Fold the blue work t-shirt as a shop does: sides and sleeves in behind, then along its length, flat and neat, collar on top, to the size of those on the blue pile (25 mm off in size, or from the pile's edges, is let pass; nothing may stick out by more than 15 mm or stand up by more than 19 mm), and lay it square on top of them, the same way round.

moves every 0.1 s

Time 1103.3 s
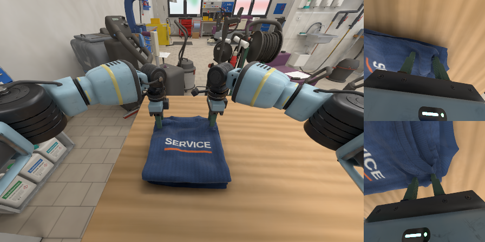C541 R533594354500600496501504600033e584541297 L477594352500600496501504600045e424536298 E500542

R498483501500500502500e499489500 L501483501500499499500e502488500
R497484503499500503500 L502484503499500498500
R495484504498500504500 L503484504498500497500
R494487505498500504500 L505487505498500496500
R493487506498500504500 L506487507498501496500
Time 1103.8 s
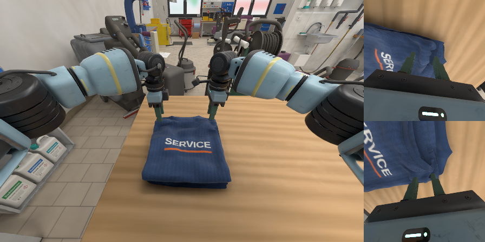C541 R531585355495600494500506600033e582537297 L478585354505600494500506600045e427532297 E500542

R491489507498500504500 L507489508498500496500
R491491508498500504500 L508491510498500496500
R490493509499500503500 L508493510498500497500
R491494509499500503500 L508495510498500497500
R492496507499500502500 L507497509499500497500
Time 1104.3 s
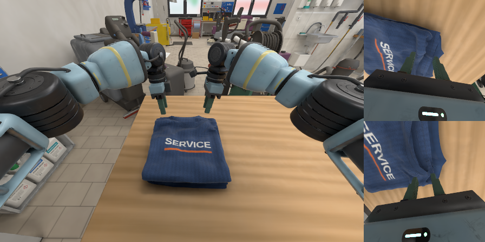C541 R526580359488599491500509600033e573535298 L483580359511599490501510600045e437532298 E500542

R493498506499500502500 L506498507500500498500
R495499504 L503499504500500499500
hold
hold
hold
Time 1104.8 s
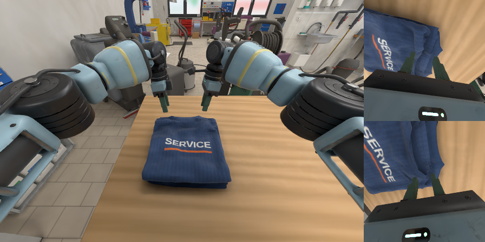C541 R524580361486598490499510599033e568535299 L484580361514599490502510599045e442533298 E500542

R500502503501500501512 L503501503501500499500
R498503507502500502500 L506502506502500498500
R497504509503500502500 L508504507503499498500
R497505509504501502500 L509505508504499498500
R497508509505501503500 L509507508504499497500
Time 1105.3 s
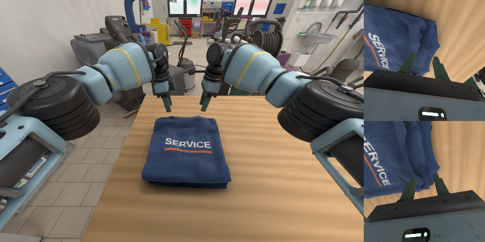C541 R523582365482598495500505600045e567536299 L488582365517598495501505600045e444534298 E500542

R498509509505501503500 L509509507504500497500
R498511508504501503500 L509512506505500497500
R497512506504501503500 L509512505505499497500
R497513504505501503500 L507513504505499496500
R498513503505500503500 L506514503504499497500
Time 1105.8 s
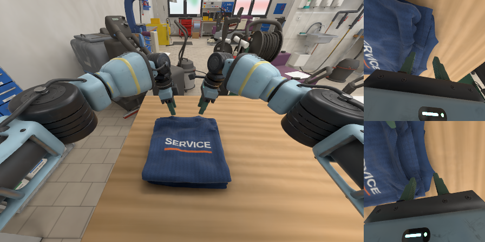C541 R522588368477597504501496600045e572540299 L492588367523597504500496600045e441537299 E500542

R499514501503500502500 L505515502503499498500
R498514500502501502500e509505499 L505515500502500498500
R498514499 L504515499501500498500
R499512498501500501500 L502513498501500499500
R500507499 L501507499
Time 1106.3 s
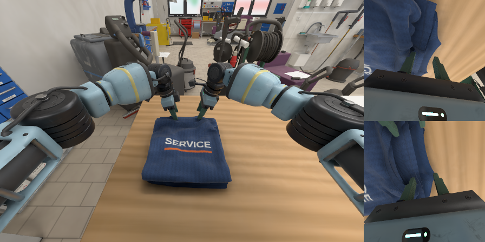C541 R521595368474596507502493600045e576544298 L494595367526596507499493600045e438541299 E500542

hold
hold
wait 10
R500501498 L500501499
R499502497 L500502497
R500503496 L500503496500499500500
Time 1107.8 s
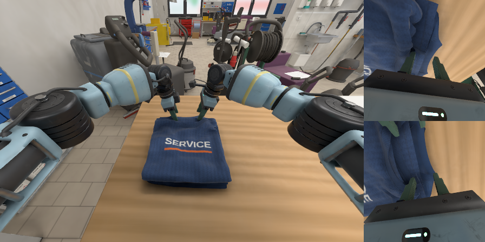C541 R521595367474596507502493600045e577545298 L495596366526596507499493600045e437541299 E500542

R500503496 L500503496
R500504497 L500504497
R500505498 L500505498
R500506498 L500506498
R500506499 L500506498
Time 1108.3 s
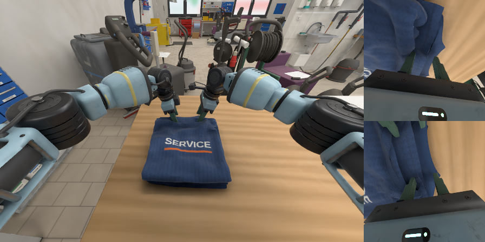C541 R521598366474596507502493600045e579546298 L495598365526596507498493600045e434542299 E500542

R500506499 L500506499
R500505500 L500505500
R500503500 L500503500
hold
hold
L500501500
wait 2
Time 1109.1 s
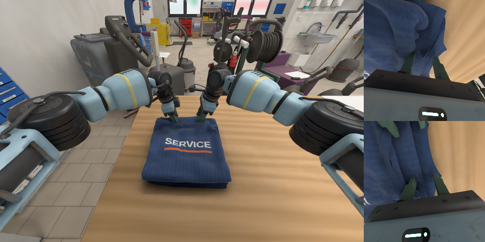C541 R521600366474596507502493600045e579547298 L495600364526596507498494600045e434543299 E500542

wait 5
R500502501 L500502500
R501503502500501500500 L500503501
R501502502 L500503502501500500500
R501501503501500500500 L500502502502500500500
R500501503502500500500 L499501502
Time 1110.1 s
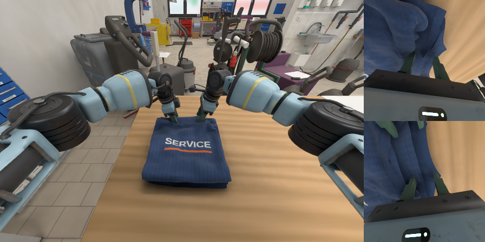C541 R521600367474596508503492600045e579547298 L495601365526596508498492600045e434544299 E500542

R500501504 L499501504502500500500
R501501505502501500500 L499501505
R501501505 L499502506502499500500
R501501505502500499500 L499501506502499500500
R500501506502500499500 L498502507502500500500
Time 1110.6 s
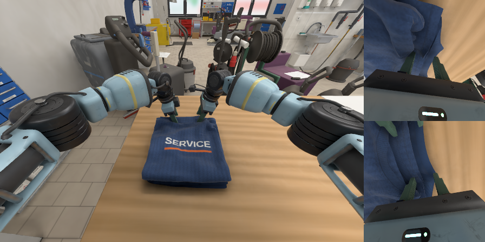C541 R521600369475596511503489599045e578547298 L494600367526596511498489599046e434544299 E500542

R500501506502501500500 L498502508502500500500
R500501506 L498502508
R500501505502500500500 L498502507502499500500
R499501504 L497502507
R500501503
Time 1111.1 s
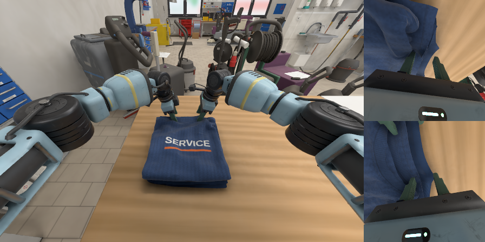C541 R521600371474596514504487599045e577547298 L493600370526596513497487599046e436544299 E500542

hold
hold
hold
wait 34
R498496502 L500496502
R497490502 L500490502
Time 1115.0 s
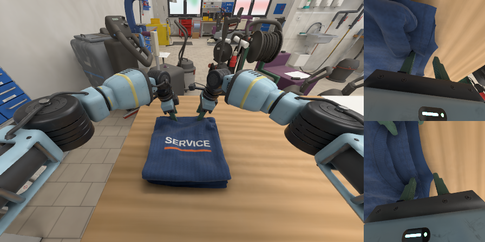C541 R521599371474596514504487599045e577547298 L494599370526596513497487599045e436544299 E500542

R496486502 L500486502
R497485501 L500485500501501501500
R498486500499500499500 L500485499500501502500
R500486499497500498500 L499487498497501502500
R501487498496499497500 L497488498496501503500
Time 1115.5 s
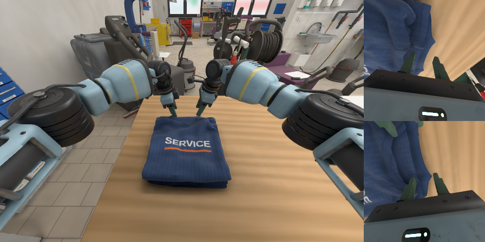C541 R520591371476597511504490599045e573543299 L493592370524597511498489599045e438540299 E500542

R503487498496499497500 L495488497496501503500
R504488497496499497500 L493489497496501503500
R504489496495499497500 L492490496495500503500
R505491495495499497500 L491491496495500503500
R506492495496499497500 L490493496496501503500
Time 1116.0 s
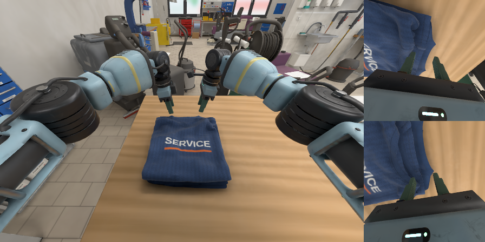C541 R522585369482598503501498600045e567539299 L489586368518598503500497600045e443536298 E500542

R507494495496499497500 L489495496496501503500
R507496495497499497500 L489497496496501503500
R507497495497500498500 L490498497497501502500
R508499496497500498500 L492499497498500502500
L495500498
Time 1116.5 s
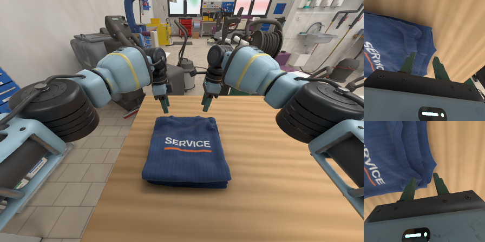C541 R526583367486599497500503600045e567537299 L484585366514599497501502600045e443535298 E500542

R501500499
hold
L500500500
R500500500500500500494
R501501498501500499500e507496499
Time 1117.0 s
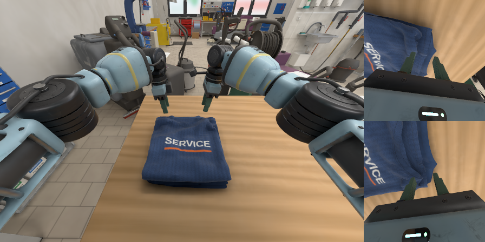C541 R526583367486599497500503600039e567537299 L484585366514599497501502600045e442535298 E500542

R503502496503500498494
R505503494504500498495
R504506493503501497500
R504507494504501497500
R504509494505500497500
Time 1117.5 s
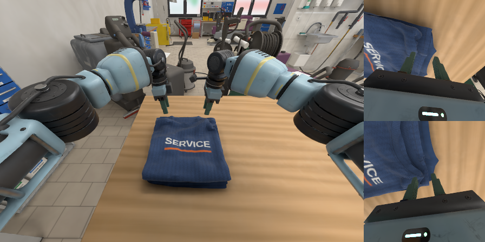C541 R529587364491600504501496600034e577537298 L484585367514599497501502600045e443536298 E500542

R505511494505500496500
R503511495504500496500
R502512497504500497500
R502513497503500498500
R501515497502500498500
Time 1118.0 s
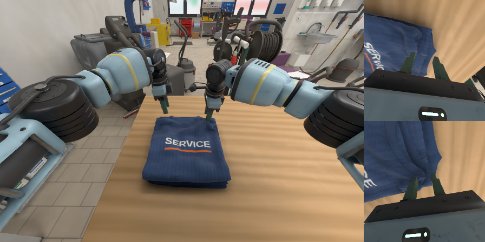C541 R530593362497599512501488599034e583539297 L484585367514599497501502600045e443536298 E500542

R501515499502500498500
R501513499502500498500
R501511500
R500508500500500499500
hold
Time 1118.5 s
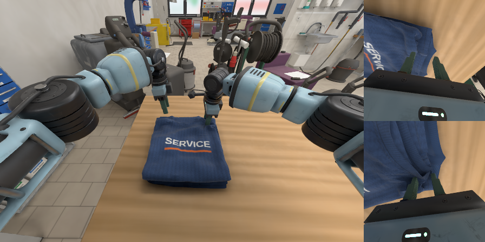C541 R530599361500599514500486599034e583542297 L484585367514599497501502600045e443536299 E500542

hold
hold
R500500500
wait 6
R500501501
R500501503
R500501504
R500501505
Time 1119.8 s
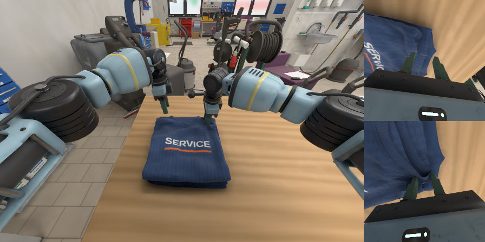C541 R530599362500599514500486599034e582542297 L484585367514599497501502600045e443536299 E500542

R500501505
R500501505
R501501506
R501501506501500500500
R500501505
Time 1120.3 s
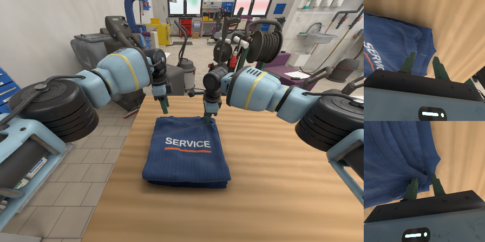C541 R530599365500599514500486599034e580543298 L484585367514599497501502600045e443536299 E500542

R500500503
R500500502
hold
hold
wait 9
R500500498
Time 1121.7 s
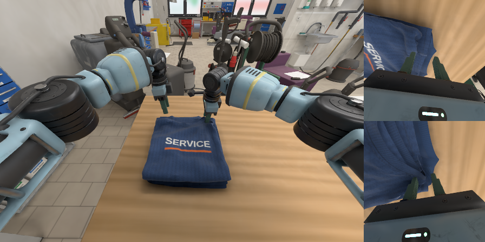C541 R530599366500599514500486599034e579543298 L484585367514599497501502600045e443536299 E500542

R500500496
R501500494e505496500
R501500493
R500500493
R500501493499501500500
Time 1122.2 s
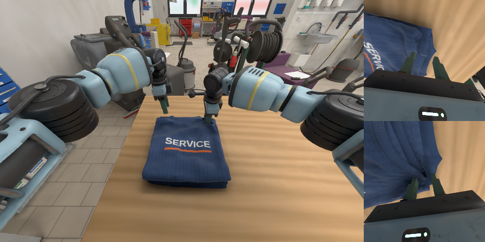C541 R531599363500599515500485599034e583542297 L484585367514599497501502600045e443536298 E500542

R500500493
R500499495
R500495497
R500491499
R499488501
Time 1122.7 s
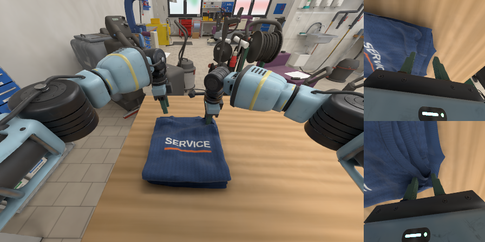C541 R531597361500599514501486599034e584541297 L484585367514599497501502600045e443536298 E500542

R498487502
R497490503500500501500
R497495503499500502500
R495498505498500502500
R492499507498499502500
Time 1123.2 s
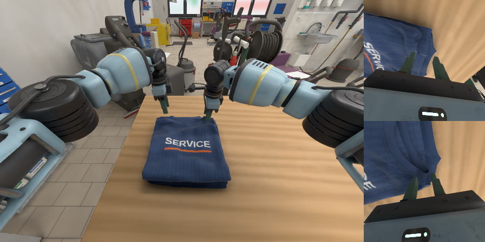C541 R529593362498599512502488599034e581539297 L484585367514599497501502600045e443536298 E500542

R490499508498499503500
R490498508499500503500
R491499507499500502500
R491500506499500502500
R493503505
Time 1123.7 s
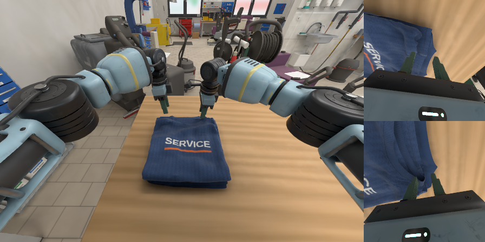C541 R524592366494599509501491600034e574540299 L484585367514599497501502600045e443536298 E500542

R495506503
R496509502500500500500
R497510502
R498506501
hold
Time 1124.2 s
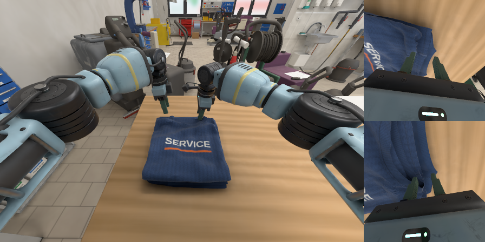C541 R522596367493599509501491600034e570542299 L484585367514599497501502600045e443536298 E500542

hold
hold
hold
R500501498
R499502496
R499504495499500500500
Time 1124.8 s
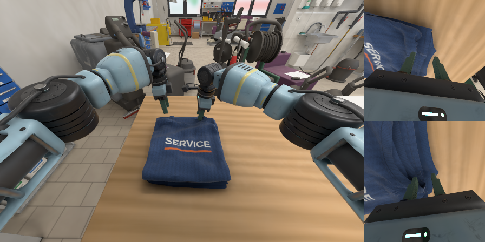C541 R521597366493599509501491600034e571543299 L484585367514599497501502600045e443536298 E500542

R500505495
R500506496
R500506497
R500506498
R500506499e501499500
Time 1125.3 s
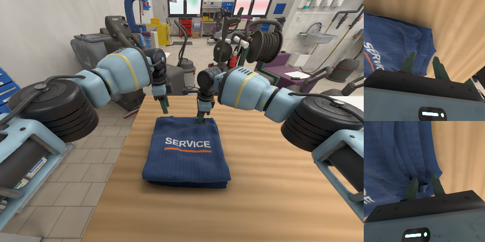C541 R521600364493599508501492600034e573544299 L484585367514599497501502600045e443536298 E500542

R500504500
hold
hold
R500501500
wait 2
R500501501
R500501502
R500501504
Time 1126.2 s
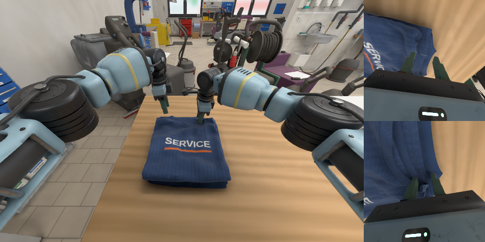C541 R521600365493599508502492600034e572544299 L484585367514599497501502600045e443536298 E500542

R500501505501500500500
R500501505
R500501505501500500500
R500501505
R500500505501500500500
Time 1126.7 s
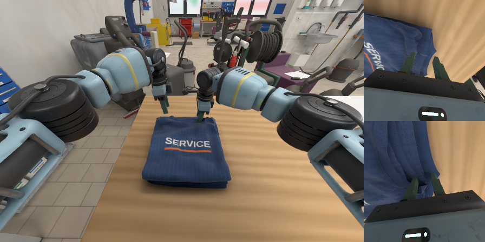C541 R521601367493599509501491600034e570544299 L484585367514599497501502600045e443536298 E500542

R500500505
R499500505501500500500
R499501504
R500501503
R500500502
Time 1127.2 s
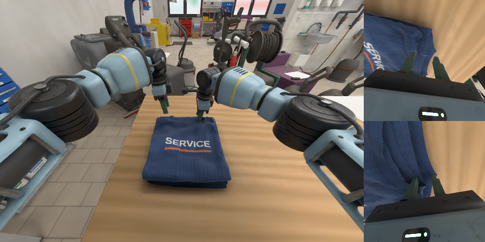C541 R521601369493599510501490599034e568544299 L484585367514599497501502600045e443536299 E500542

hold
hold
hold
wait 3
R499492501501500500518
R498483501
